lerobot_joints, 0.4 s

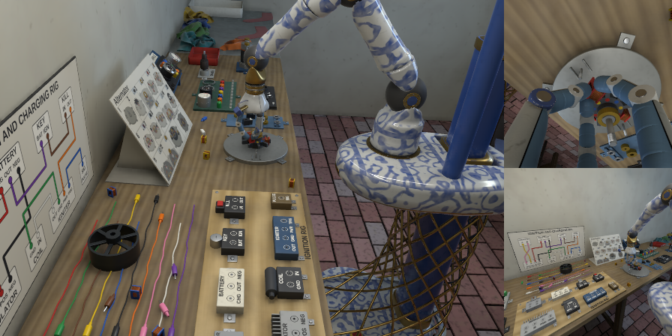R joints -2 30 -15 110 10 42 44, 484 -84 97, -2 -1 -100, 44 -90 0, 9, tips 0 -5 145, 15 8 147, -15 7 147. Torso joints 583. Base. Camera 533 1188 743, -4 -86 -52, -100 1 5
{"j1.pos": -1.6, "j2.pos": 30.1, "j3.pos": -15.4, "j4.pos": 109.9, "j5.pos": 10.4, "j6.pos": 42.2, "j7.pos": 44.1, "grip.pos": 6, "thumb_x.pos": 0.0, "thumb_y.pos": -4.6, "thumb_z.pos": 144.6, "index_x.pos": 15.3, "index_y.pos": 7.6, "index_z.pos": 147.3, "middle_x.pos": -14.7, "middle_y.pos": 6.8, "middle_z.pos": 147.1, "t1.pos": 583.3, "forward.pos": 0.0, "left.pos": 0.0, "turn_left.pos": 0.0}

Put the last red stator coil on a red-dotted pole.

{"j1.pos": -8.1, "j2.pos": 37.5, "j3.pos": -26.3, "j4.pos": 104.8, "j5.pos": 21.7, "j6.pos": 43.1, "j7.pos": 83.8, "grip.pos": 0, "thumb_x.pos": 0.0, "thumb_y.pos": -3.9, "thumb_z.pos": 144.2, "index_x.pos": 3.2, "index_y.pos": 5.8, "index_z.pos": 142.5, "middle_x.pos": -2.0, "middle_y.pos": 5.0, "middle_z.pos": 142.1, "t1.pos": 583.3, "forward.pos": 0.0, "left.pos": -0.1, "turn_left.pos": 0.0}
